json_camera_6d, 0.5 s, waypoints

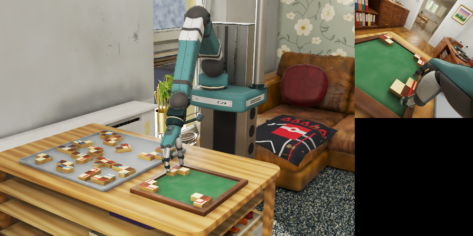R -10 165 1532, 17 97 15, -57 22 -79, 44, tips 15 6 125, 15 86 126, 6 44 73. Base. Camera 610, 0 -96 -27
{"arm": {"position": [-0.010, 0.165, 1.532], "rotation": [0.806, -0.048, -0.590, -0.568, 0.220, -0.793], "gripper": 0.044, "thumb": [0.015, 0.006, 0.125], "index": [0.015, 0.086, 0.126], "middle": [0.006, 0.044, 0.073]}, "base": [0.000, 0.000, 0.000]}

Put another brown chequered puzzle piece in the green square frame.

{"arm": {"position": [-0.010, 0.150, 1.528], "rotation": [0.806, -0.049, -0.590, -0.567, 0.221, -0.793], "gripper": 0.044, "thumb": [0.015, 0.006, 0.125], "index": [0.015, 0.087, 0.126], "middle": [0.006, 0.044, 0.074]}, "base": [0.000, 0.000, 0.000]}
